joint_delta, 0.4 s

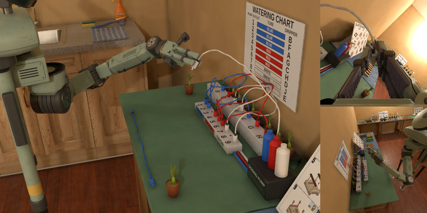R joints -59 78 68 116 36 36 3, 683 -199 321, 12 -99 4, -71 -6 70, 13. Torso joints 601. Base. Camera 133 -1215 720, 34 83 -44, 91 -41 -6

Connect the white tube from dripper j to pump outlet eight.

R481581662625629139479487 B500500500
